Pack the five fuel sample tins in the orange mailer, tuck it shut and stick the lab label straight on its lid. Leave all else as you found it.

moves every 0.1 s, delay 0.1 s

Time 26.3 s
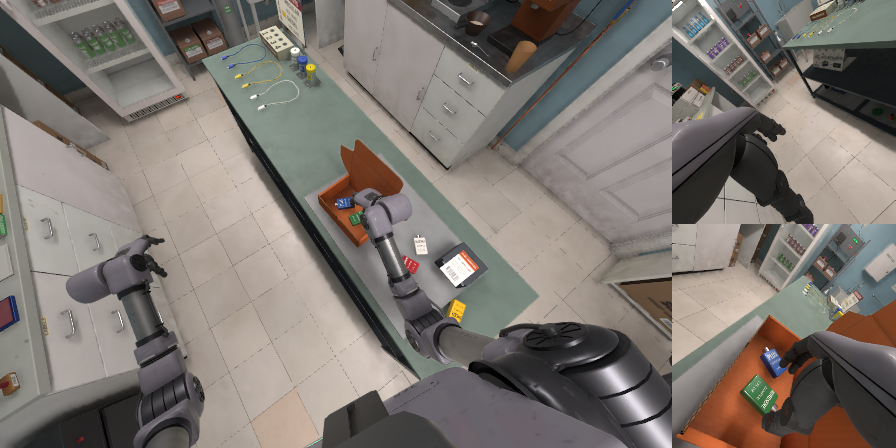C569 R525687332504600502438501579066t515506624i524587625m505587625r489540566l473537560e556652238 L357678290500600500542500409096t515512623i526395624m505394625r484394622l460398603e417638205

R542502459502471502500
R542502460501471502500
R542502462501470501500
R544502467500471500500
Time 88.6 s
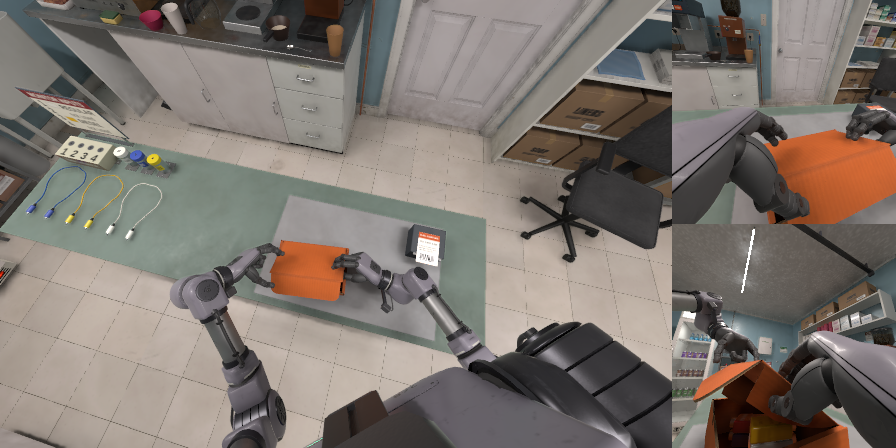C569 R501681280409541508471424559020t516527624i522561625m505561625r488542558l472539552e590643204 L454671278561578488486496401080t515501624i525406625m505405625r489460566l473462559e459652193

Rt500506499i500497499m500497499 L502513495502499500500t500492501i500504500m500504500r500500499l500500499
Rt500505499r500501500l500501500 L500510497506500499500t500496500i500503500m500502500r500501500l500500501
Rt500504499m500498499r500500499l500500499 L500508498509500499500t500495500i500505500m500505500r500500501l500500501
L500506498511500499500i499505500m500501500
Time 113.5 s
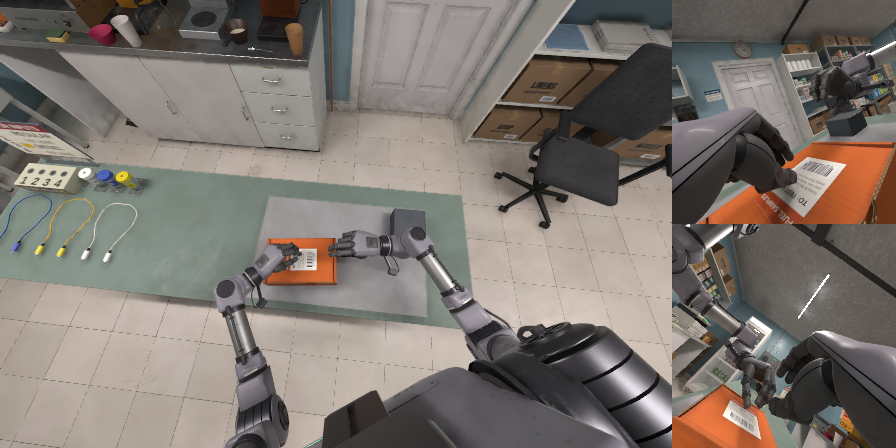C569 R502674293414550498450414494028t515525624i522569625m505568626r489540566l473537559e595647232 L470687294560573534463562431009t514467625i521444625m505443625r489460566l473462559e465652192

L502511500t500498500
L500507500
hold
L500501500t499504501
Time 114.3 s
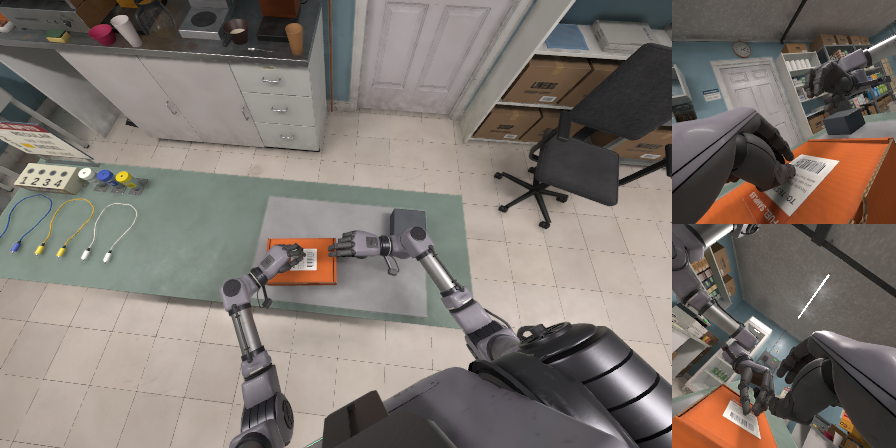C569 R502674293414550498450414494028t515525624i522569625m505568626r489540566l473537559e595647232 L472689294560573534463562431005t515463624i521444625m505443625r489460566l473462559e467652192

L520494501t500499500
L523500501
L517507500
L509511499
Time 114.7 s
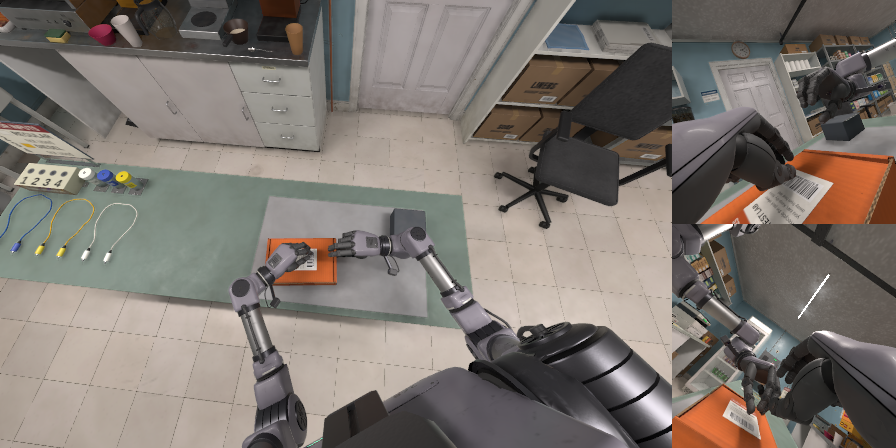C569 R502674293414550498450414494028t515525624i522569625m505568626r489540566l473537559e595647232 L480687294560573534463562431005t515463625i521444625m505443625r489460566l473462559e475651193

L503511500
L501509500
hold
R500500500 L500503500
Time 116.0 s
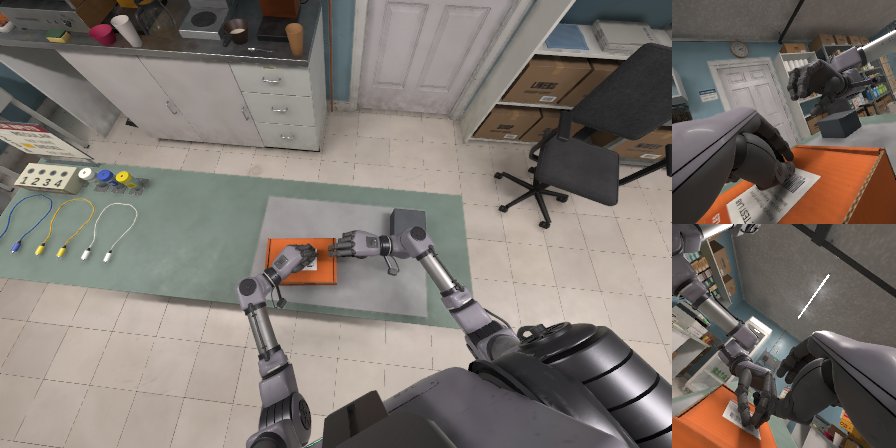C569 R502673293414550498450414494028t515525624i522569625m505568626r489540566l473537559e595647232 L482691294560573534463563431001t516459623i521444625m505443625r489460566l473462559e476651193

R515487498 L498487499t497517502i501494500m500494500
R521483497 L495479499t498519500i501491500m500491500
R522482497 L491470499t501512499i501490500m500490500
R518485498 L487464498t502504499i501490500m500491500
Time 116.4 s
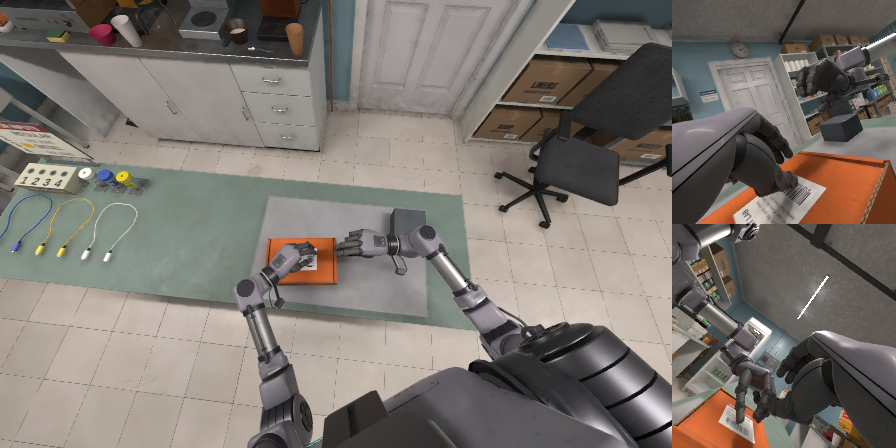C569 R508668292414551498450414494028t515525624i522569625m505568626r489540566l473537559e604643233 L481685294560573534463562431024t513476626i522438625m505438625r489460566l473462559e477651193

R510491499 L482461496t502498499
R504496499 L480462495
L481467495
L485473496
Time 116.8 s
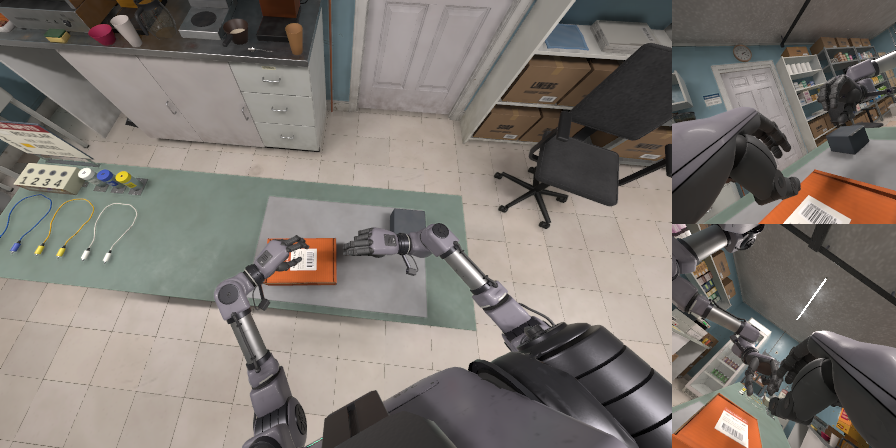C569 R514664292414551498450414494028t515525624i522569625m505568626r489540566l473537559e612639235 L474669292559573534463562431036t515479624i523428625m505429625r489460566l473462559e473652191

L491483498
L495491499
hold
hold
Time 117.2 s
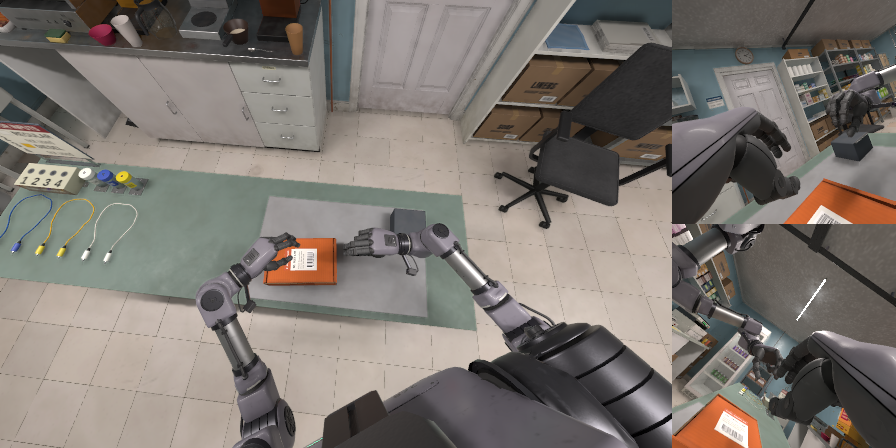C569 R514664291414550498450414494028t515525624i522569625m505568626r489540566l473537559e613639235 L469661291560573534463562431035t515479624i523428625m505429625r489460566l473462559e468652190

hold
hold
hold
hold
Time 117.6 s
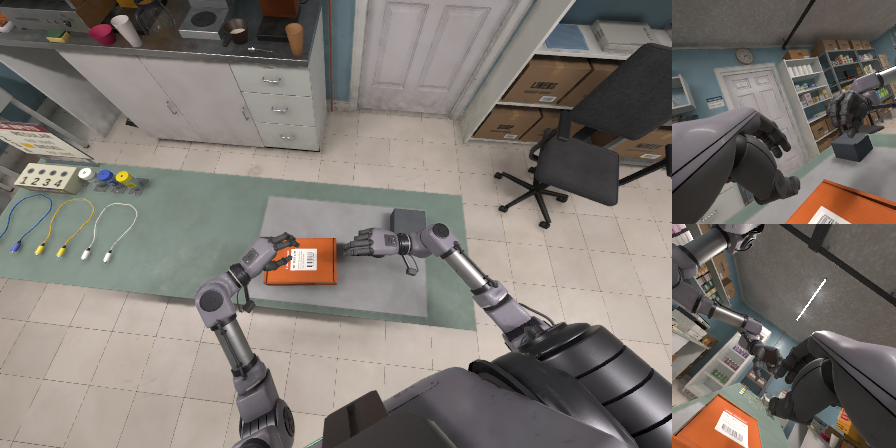C569 R514664291414550498450414494028t515525624i522569625m505568626r489540566l473537559e612639235 L469661291560573534463563431035t515479624i523428625m505429625r489460566l473462559e467652189

hold
hold
hold
hold
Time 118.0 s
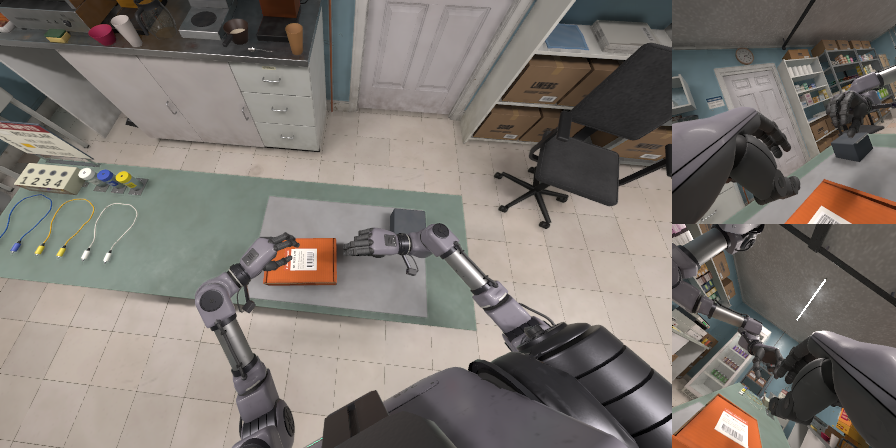C569 R514664291414550498450414494028t515525624i522569625m505568626r489540566l473537559e612639235 L469661291560573534463562431035t515479624i523428625m505429625r489460566l473462559e467652189

done
